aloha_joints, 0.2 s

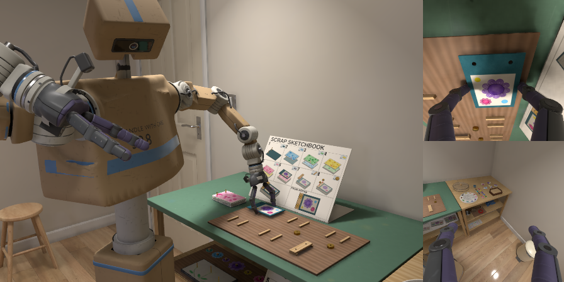R joints 74 124 -39 139 -44 22 -162, 318 -412 481, 80 28 -53, 40 -91 13, 126, tips 0 -74 146, 0 74 147. L joints 18 86 -62 94 -29 1 -25, 274 526 24, 27 -15 -95, 47 88 0, 85, tips 0 51 146, 0 -50 147. Torso joints 583. Base. Camera 638 -857 597, -39 90 -20, 92 39 -3
[0.308, 1.499, -1.083, 1.643, -0.508, 0.017, -0.434, 0.67, 0.000, 0.051, 0.146, 0.000, -0.050, 0.147, 1.294, 2.172, -0.673, 2.429, -0.770, 0.383, -2.819, 1.00, 0.000, -0.074, 0.146, 0.000, 0.074, 0.147, 0.583, 0.000, 0.000, 0.000]

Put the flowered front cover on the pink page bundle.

[0.307, 1.519, -1.081, 1.666, -0.507, 0.015, -0.423, 0.56, 0.000, 0.042, 0.147, 0.000, -0.036, 0.146, 1.295, 2.172, -0.673, 2.429, -0.770, 0.383, -2.819, 1.00, 0.000, -0.074, 0.146, 0.000, 0.074, 0.147, 0.583, 0.000, 0.000, 0.000]
